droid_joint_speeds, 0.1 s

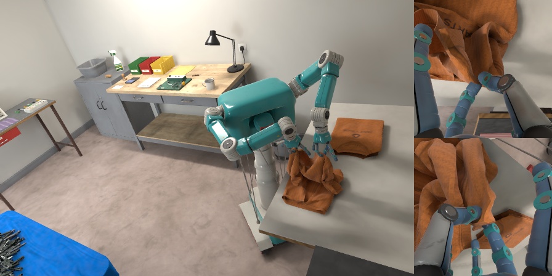R joints 84 18 -54 85 98 -94 -41, 386 59 1000, -25 27 -93, -50 78 37, 0, tips 0 -10 121, 75 0 122, 0 2 124, -75 0 122. L joints 133 44 -132 102 -53 45 154, 486 162 995, 17 -3 -99, -16 98 -6, 0, tips 0 1 123, 76 0 122, 0 -12 122, -83 0 119. Torso joints 416. Base. Camera 1563 -468 2000, -84 7 -54, 23 94 -23

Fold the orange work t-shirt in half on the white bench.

[0.01, -0.01, 0.00, 0.00, 0.00, 0.00, 0.01, 1.00, 0.000, 0.000, 0.000, 0.000, 0.000, 0.000, 0.000, 0.000, 0.000, 0.000, 0.000, 0.000, -0.01, 0.00, -0.01, 0.00, -0.01, -0.02, 0.00, 1.00, 0.000, 0.000, 0.000, 0.000, 0.000, 0.000, 0.000, 0.000, 0.000, 0.000, 0.000, 0.000, 0.000, 0.000, 0.000, 0.00]
